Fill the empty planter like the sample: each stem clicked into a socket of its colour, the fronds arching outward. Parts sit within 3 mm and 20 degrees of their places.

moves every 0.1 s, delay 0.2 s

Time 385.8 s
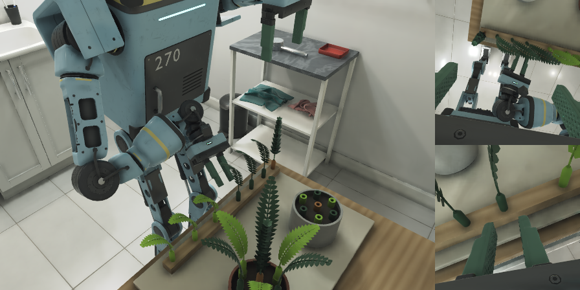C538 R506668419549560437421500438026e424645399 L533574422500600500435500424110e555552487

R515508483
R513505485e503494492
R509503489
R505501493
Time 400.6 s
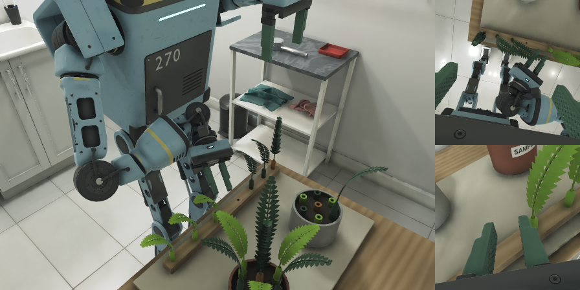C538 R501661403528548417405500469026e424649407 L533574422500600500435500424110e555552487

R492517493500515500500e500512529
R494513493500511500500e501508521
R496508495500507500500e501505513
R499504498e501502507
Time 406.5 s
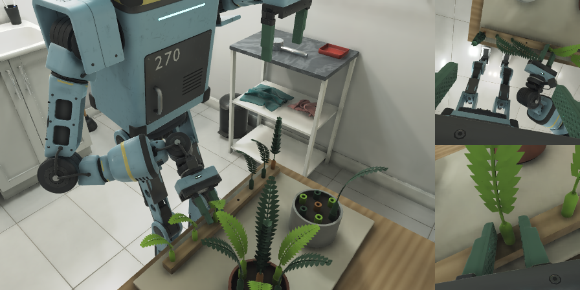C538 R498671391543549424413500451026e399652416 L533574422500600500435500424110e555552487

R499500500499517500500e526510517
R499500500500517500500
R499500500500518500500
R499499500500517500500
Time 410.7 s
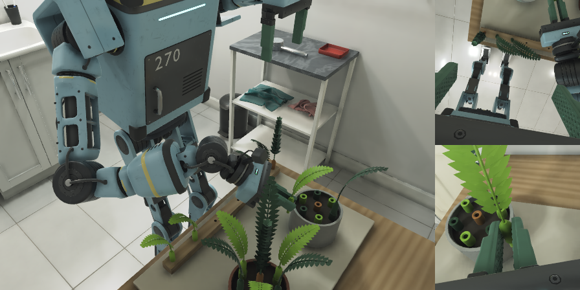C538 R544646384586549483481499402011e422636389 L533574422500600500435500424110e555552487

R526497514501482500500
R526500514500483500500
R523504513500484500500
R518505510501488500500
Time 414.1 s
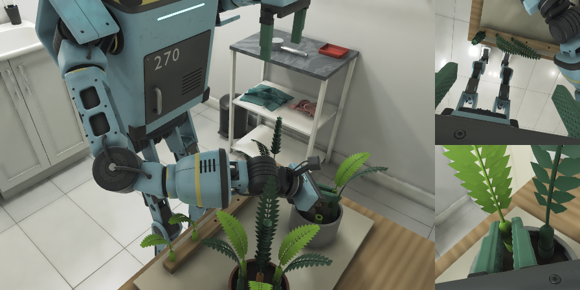C538 R570654395587545517520499402011e445627387 L532574422500600500435500424110e555552487

hold
R500513500
R500507500
R500504500
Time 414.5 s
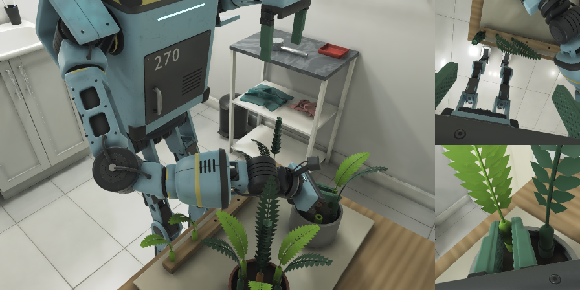C538 R571654395587545517520499402011e445627387 L532574422500600500435500424110e555553487

R500501500500500504510
R500501500500500503507
R500500500
hold
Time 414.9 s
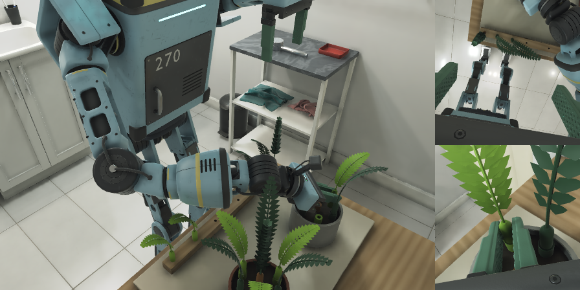C538 R570654395586548517520500402018e446627387 L533574422500600500435500424110e556552487

hold
hold
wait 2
R500502500
R499503500
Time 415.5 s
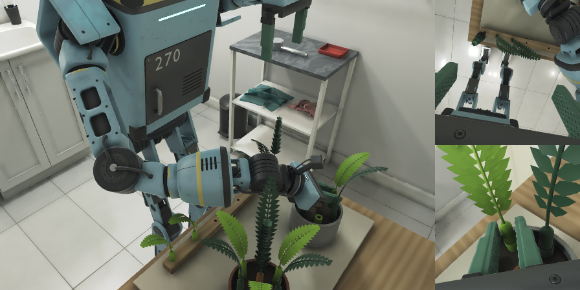C538 R570653395586549517520500402018e446626387 L533573422500600500435500424110e555552487

hold
hold
hold
R497500500
R493499499
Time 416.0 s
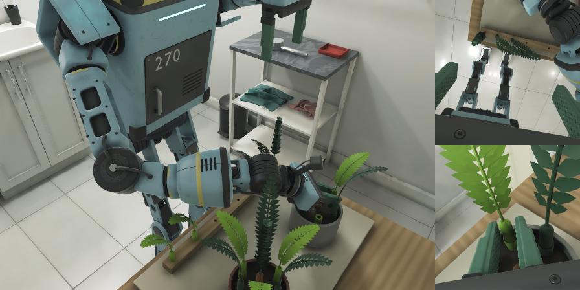C538 R570654395586549517520500402018e446627387 L533573422500600500435500424110e555552487

R488499498
R485497498
R479488502e480496489
R474477508500499501508e475494487
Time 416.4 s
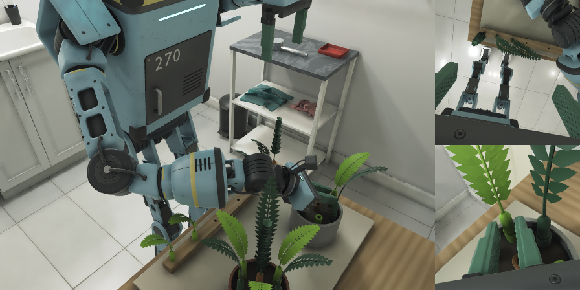C538 R566653394586549517520500402018e441627385 L533573422500600500435500424110e555552487

R470469514
R469465517500500501500
R468464519500500501500
R468467521500499501500
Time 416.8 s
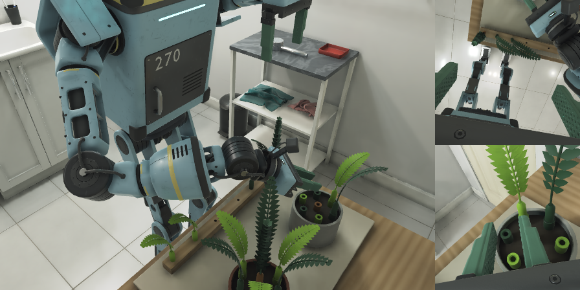C538 R553640400585550517520500402026e430625380 L533574422500600500435500424110e555552487

R471476526500499501500
R476484533500500501500
R481490541500502501500
R485495548500502501500
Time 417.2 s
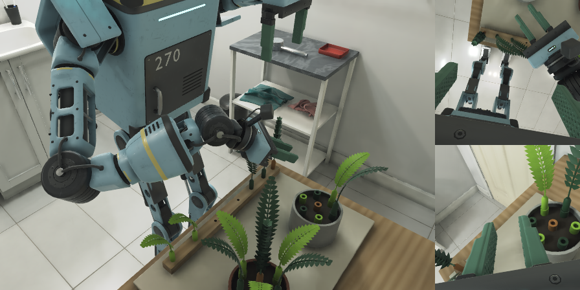C538 R540629411584551517520500402026e423624378 L532574422500600500435500424110e555552487

R487501551500503501500
R487508549500504500500
R488519546500505500500
R488528541500507499500
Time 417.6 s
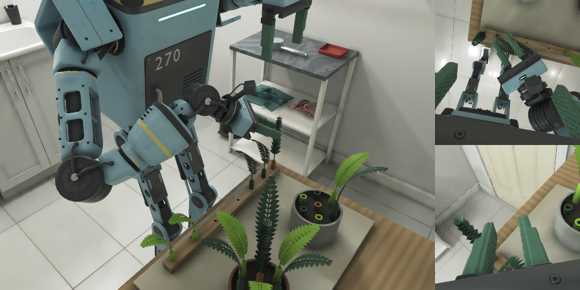C538 R534629432585551513515500401026e428633386 L533574422500600500435500424110e555552487

R491537533499508498500
R494544525499509498500
R497548516500510498500e480524535
R501550508500510498500e480518530
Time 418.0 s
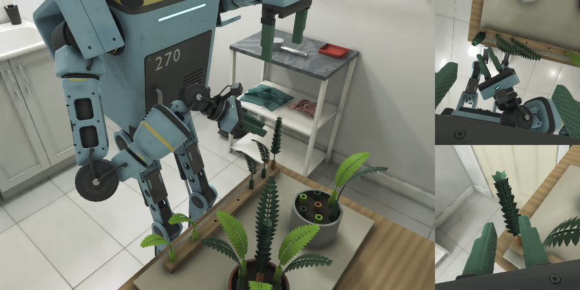C538 R530644447587549503503500400026e424647403 L533574422500600500435500424110e555552487

R506549498499509498500e483513525
R508545491499508498500e488509520
R508532488500506498500
R506519490500504499500
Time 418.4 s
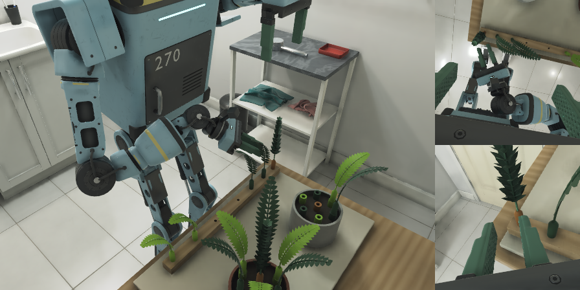C538 R532665447588546490489500401026e417653415 L532573422500600500435500424110e555552487

R503508494
R501503498
hold
hold
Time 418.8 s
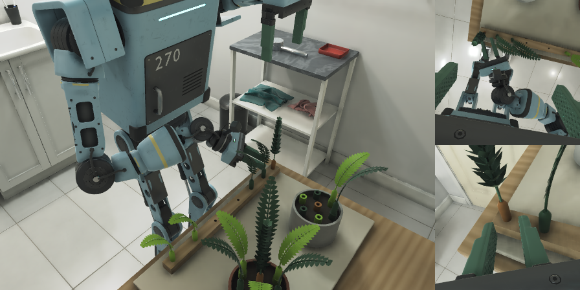C538 R534670445588545487486500401026e417654416 L533574422500600500435500424110e555552487

hold
hold
R500499500
hold
R500499500
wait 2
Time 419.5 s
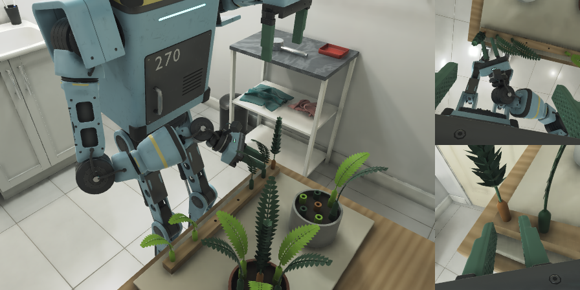C538 R534669445588546487486500401026e417654416 L533574422500600500435500424110e555552487

hold
R506502500
R512503499
R516503499
R517502498
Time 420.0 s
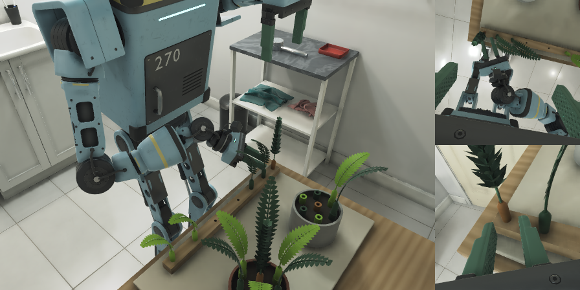C538 R535670444588546487486500401026e419654417 L532574422500600500435500424110e555552487

R514501498
R509500499
R504500500
hold
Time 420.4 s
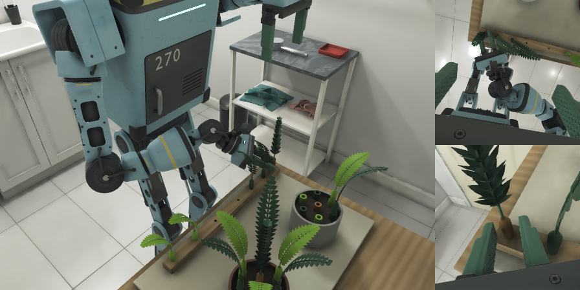C538 R542671444588545487486500401026e424654418 L533574422500600500435500424110e555552487

hold
R500500500500500500480
hold
hold
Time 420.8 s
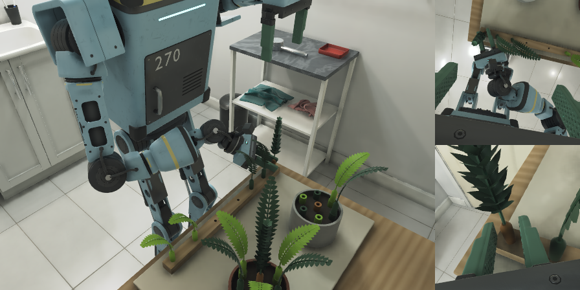C538 R542671444588545487486500401022e424654418 L533574422500600500435500424110e555552487

hold
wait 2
R500496500
R500492500
R500486500
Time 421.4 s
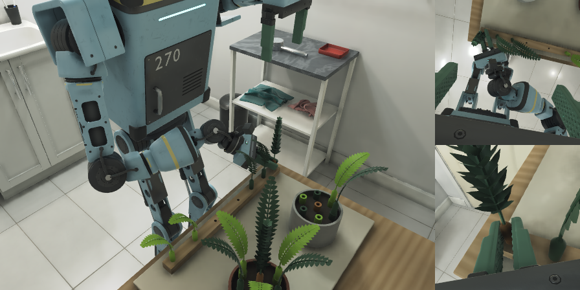C538 R542670444588546487486500401011e425654417 L533574422500600500435500424110e555552487

R499483501e504498495
R491483506e499499496
R481485510
R470489510500499500500
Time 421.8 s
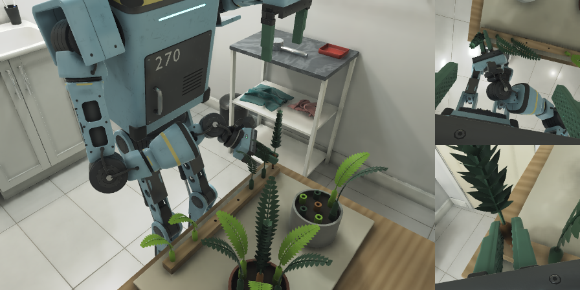C538 R541663445588546487486500401011e425654416 L533574422500600500435500424110e555552487

R464492507500498500500
R463496497500497500500
R465499484500496500500e463486474
R468500472500495499500e461477463
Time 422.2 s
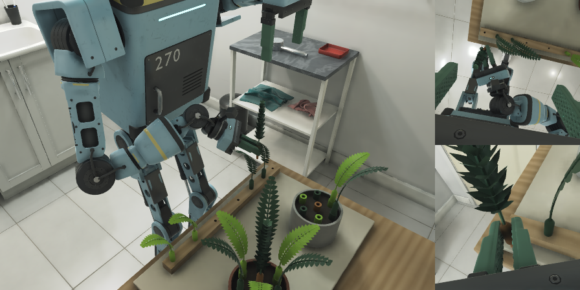C538 R526660447588546490488500401011e413653414 L533574422500600500435500424110e555552487

R469501464500495499500e459469460
R470500459500495500500
R472498458500496500500
R475494457500497500500
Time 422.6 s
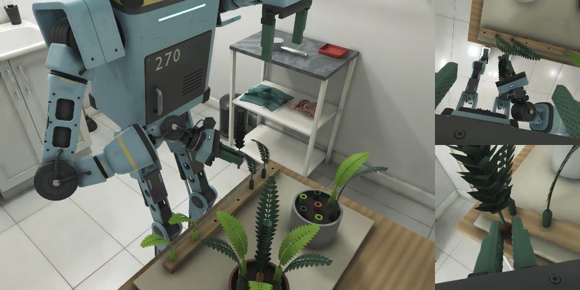C538 R512660432589545496496500400011e396640397 L533573422500600500435500424110e555552487

R479490455500498500500
R488484454
R497482456500499500500
R509484460
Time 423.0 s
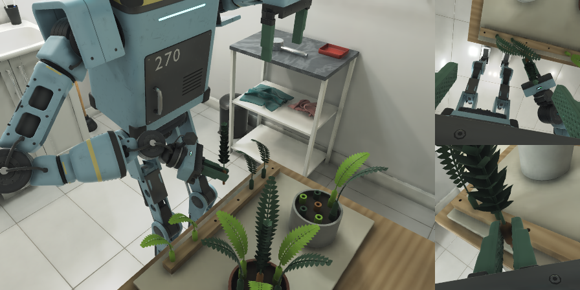C538 R503656413589546499499500400011e383622385 L532574422500600500435500424110e555552487

R520486463
R531492468e525493485
R539496470500501499500e534500487
R544497476e539505490
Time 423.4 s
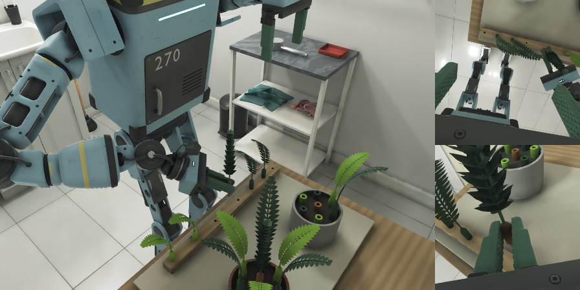C538 R511651397589546500500500400011e389613377 L532574422500600500435500424110e555552487

R546496482
R549493489
R549492495500501500500
R547492502
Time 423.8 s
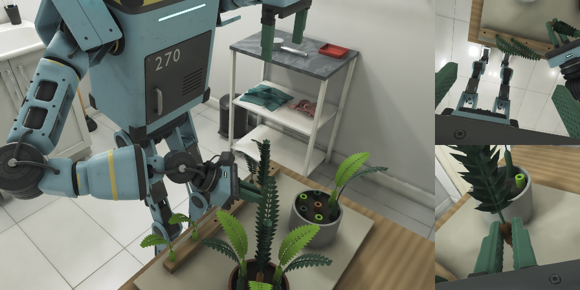C538 R531649389589545500500500400011e407616374 L533574422500600500435500424110e555552487

R543493507500502500500
R531496508
R519498507
R508499503
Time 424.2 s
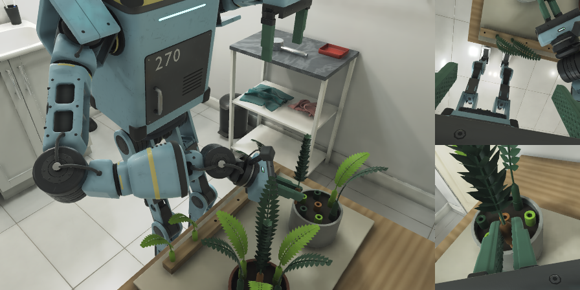C538 R550646391589545498498500400011e425619376 L533574422500600500435500424110e555552487

R502499501
hold
hold
R505501500
R511501500
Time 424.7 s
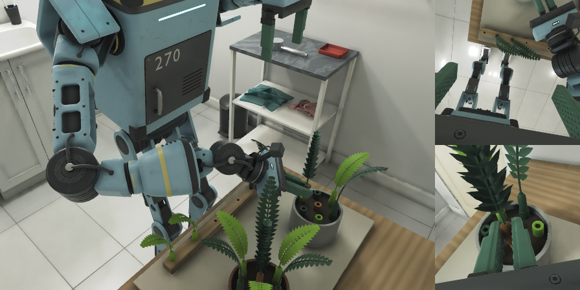C538 R552646392589545498497499400011e427620376 L533574422500600500435500424110e555552487

R516502500
R517503500501500501500
R514503500
R509502500
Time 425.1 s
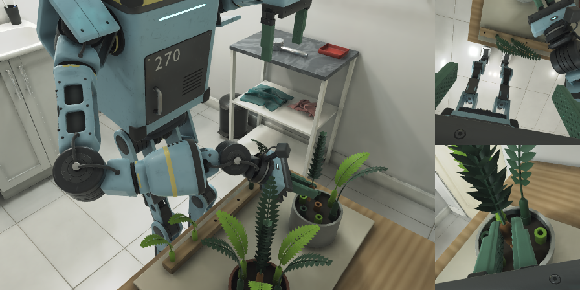C538 R557647392589545498498500400011e433620377 L533574422500600500435500424110e555552487

R505504500
R502506500
R500509500
R500510500
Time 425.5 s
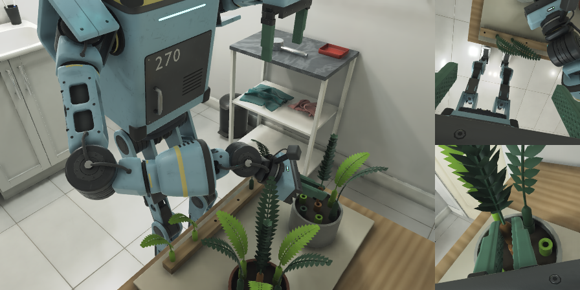C538 R561648392589546498498500400011e436620378 L533574422500600500435500424110e555552487

R499508500
hold
hold
hold
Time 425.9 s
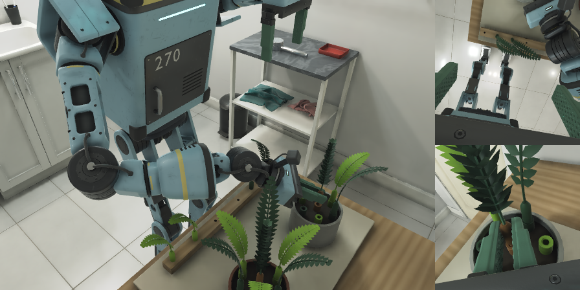C538 R561651392589545498497500400011e436622379 L533574422500600500435500424110e555552487

R499506501
R499511501
R498513501
R498513500
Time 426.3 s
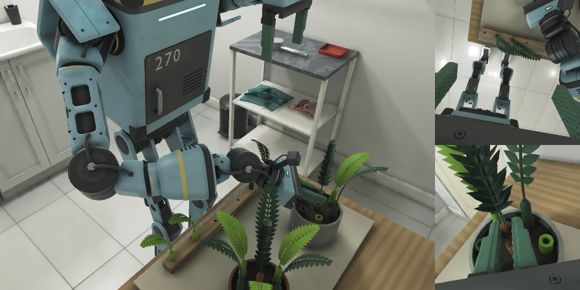C538 R561653392589545498497500400011e436623380 L533574422500600500435500424110e555552487

R498517500
R498519500
hold
hold
